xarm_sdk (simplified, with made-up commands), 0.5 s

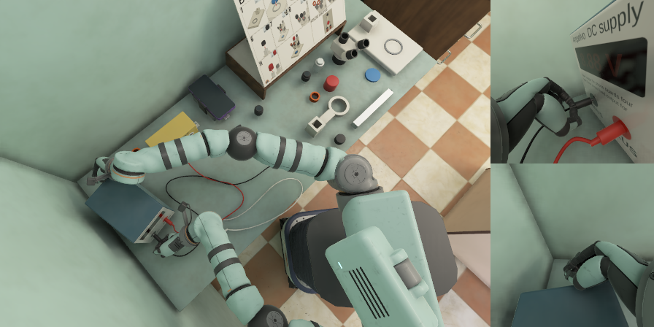R 856 -307 131, 58 42 -69, 36 -90 -25, 0, tips 14 39 100, 18 47 106, 4 46 105. L 704 -114 35, 53 -18 -83, -65 -72 -26, 0, tips 14 -32 89, 16 -43 91, 6 -38 52. Base. Camera 456 -93 940, -4 -26 -96, -99 11 1
right.set_servo_cartesian([856.2, -307.3, 131.3, -159.9, -42.5, 7.7])
right.set_gripper_position(0)
right.move_thumb(13.9, 39.3, 99.8)
right.move_index(17.8, 46.9, 105.8)
right.move_middle(3.5, 46.2, 104.9)
left.set_servo_cartesian([704.5, -113.8, 35.2, -162.6, -29.8, -51.1])
left.set_gripper_position(0)
left.move_thumb(13.7, -32.2, 89.1)
left.move_index(16.0, -43.3, 91.3)
left.move_middle(5.8, -38.1, 52.4)
base.move(0.0, 0.0, 0.0)

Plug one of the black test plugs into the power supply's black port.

right.set_servo_cartesian([861.8, -302.8, 135.2, -160.9, -42.9, 8.2])
right.set_gripper_position(295)
right.move_thumb(3.9, 5.8, 104.7)
right.move_index(17.8, 45.2, 105.2)
right.move_middle(3.3, 45.8, 104.7)
left.set_servo_cartesian([704.7, -112.9, 36.8, -162.6, -29.9, -51.1])
left.move_thumb(15.6, -39.1, 86.3)
left.move_index(17.8, -35.7, 86.9)
base.move(0.2, 0.1, 0.0)
